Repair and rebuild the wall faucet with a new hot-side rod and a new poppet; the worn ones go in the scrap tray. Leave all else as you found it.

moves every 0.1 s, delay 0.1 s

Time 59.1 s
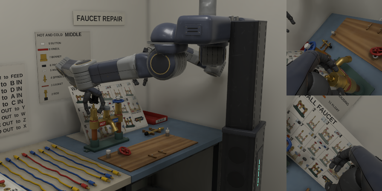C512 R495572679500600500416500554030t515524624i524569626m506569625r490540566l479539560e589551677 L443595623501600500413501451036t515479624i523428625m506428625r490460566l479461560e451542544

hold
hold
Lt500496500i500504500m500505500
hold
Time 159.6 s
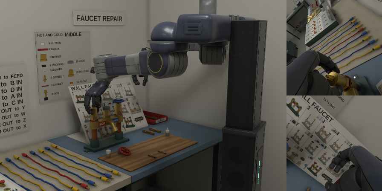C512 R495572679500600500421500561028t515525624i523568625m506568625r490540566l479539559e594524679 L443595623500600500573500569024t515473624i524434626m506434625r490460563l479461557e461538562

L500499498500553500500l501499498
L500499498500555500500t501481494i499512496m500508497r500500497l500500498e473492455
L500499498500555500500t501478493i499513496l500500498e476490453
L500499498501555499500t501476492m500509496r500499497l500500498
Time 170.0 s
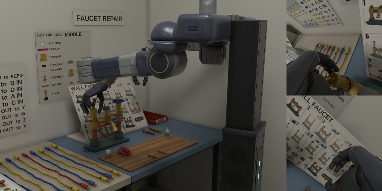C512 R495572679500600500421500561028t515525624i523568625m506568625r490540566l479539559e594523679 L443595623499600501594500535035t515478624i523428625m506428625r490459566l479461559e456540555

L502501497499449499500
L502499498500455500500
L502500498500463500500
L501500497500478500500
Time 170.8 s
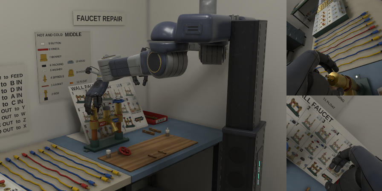C512 R495572678500600500421500561028t515525624i523568625m506568625r490540566l479539559e594523679 L443595623500600500545500589035t515478624i523428625m506428625r490459566l479461559e470540571

L501499499500499500500m500505500
L501499498500500500500i500505500m500505500
L501500498500502500500t500501500i500505500m500505500
Li500505500m500501500
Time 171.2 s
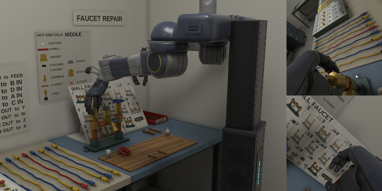C512 R495572679500600500421500561028t515525624i523568625m506568625r490540566l479539559e594523679 L443595623500600500545500589027t515475624i524433626m506433626r490459566l479461559e470540572

L500500498500503500500t500495499i500502499m500502499
L501499499500517500500t501485496i499504498m500506497r500500498l500500498
L501499499501533500500t502478494i499507497m500509496r500500497e475501476
L500499498501543500500t501484496i499507498m500508497l501500497
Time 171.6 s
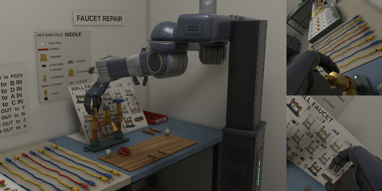C512 R495572679500600500421500561028t515525624i523568625m506568625r490540566l479539559e594523679 L443595623500600500566500575024t516473624i523434625m506434625r490459564l479461558e465541566

L500499497500550500500t500484496i499508498m500509497r500500497e470497463
L500499498500553500500t500482495i499509498r500500497l501499498
L500499498500554500500t501479493i499510497m500510496l500500498e473494454
L500499498500555500500t500478493r500500497l500500498
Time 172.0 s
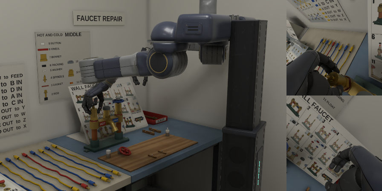C512 R495572679500600500421500561028t515525624i523568625m506568625r490540566l479539559e594523679 L443595623500600500599500517024t516473624i524434625m506435625r490459561l479460555e455540553

L500499498500555500500l500500498e480494450
L500499498500555499500r500499497l500499498
L500499498500554499500e489496453
L500500498501550500500e493492463
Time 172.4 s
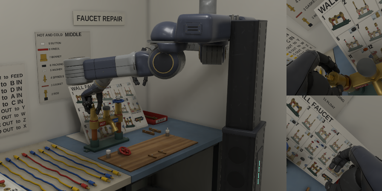C512 R495572679500600500421500561028t515525624i523568625m506568625r490540566l479539559e594523679 L443595623500600499572499431023t516473624i524434625m506434625r490459558l479459552e446537527

L500499498501544500500r500499498l500499499
L500499498501539499500
L499499499501536499500
L499499499501535499500
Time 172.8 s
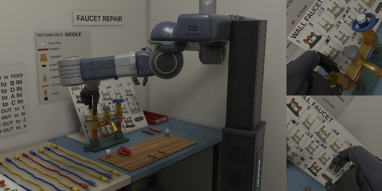C512 R495572679500600500421500561028t515525624i523568625m506568625r490540566l479539559e594523679 L443595623500600500526500403023t516472624i524434625m506434625r490458556l478458551e445536520

L500499499500535499500e503515506
L500499499500537500500
L499499499500541500500
L499499499500544499500
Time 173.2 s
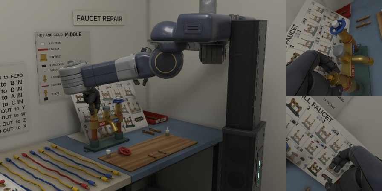C512 R495572679500600500421500561028t515525624i523568625m506568625r490540566l479539559e594523679 L443595623499600500472499404023t516472624i524434625m506434625r490458556l478458551e446542521

L500500498500547499500
L500500498500548500500
L500499498500537500500
L500499498500518500500
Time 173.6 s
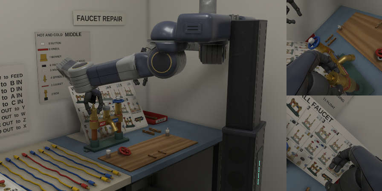C512 R495572679500600500421500561028t515525624i523568625m506568625r490540566l479539559e594523679 L443595623500600500417500444023t516472624i524434625m506434625r490458556l478458551e450544539

L500499498500505500500
hold
hold
L501499498500499500500t500490498i499506499m500506498
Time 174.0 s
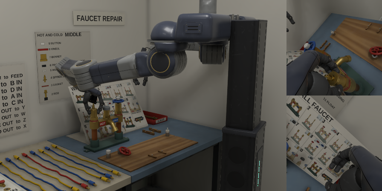C512 R495572678500600500421500561028t515525624i523568625m506568625r490540566l479539559e594523679 L443595623500600500413500451023t515472624i524434625m506433625r490458556l478458551e452542545

L500499498500495500500t501500500i500501500m500501500
L500499498500479501500t500501500i500498500m500499500e491505474
L500500498500462501500t500502500i500497500m500497500
L500499498500454500500t500503500i500496500m500496500e489506452
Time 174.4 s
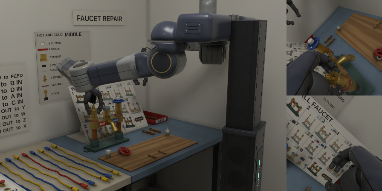C512 R495572679500600500421500561028t515525624i523568625m506568625r490540566l479539559e594523679 L443595623499600500425499434027t515474624i524432625m507432626r490458556l478458551e450543540

L501499498501453499500
L502499499501455500500e494493467
L502499500501459500500
L502499500501462500500t500501500r500500503l500501501
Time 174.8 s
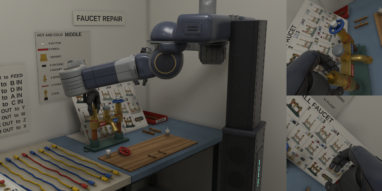C512 R495572678500600500421500561028t515525624i523568625m506568625r490540566l479539559e594523679 L443595623500600499483499401033t515477624i525429625m507428626r490458556l478458551e446544522

L501499499501463500500i499500500r500501504l501502505
L501499499500463499500t500501500r500502507l500501504
L501499499500463499500t500501500l500501503
L501500499500462500500r500500504l500500502
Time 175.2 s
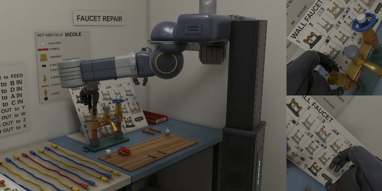C512 R495572679500600500421500561028t515525624i523568625m506568625r490540566l479539559e594523679 L443595623500600500538499407034t515477624i524429625m507428626r490460562l478460555e445537519

L501499499500457500500r500500502
L501499500500453500500r500500502l500500502
L500499500500449501500e510501545
L500500499500446500500l500500502
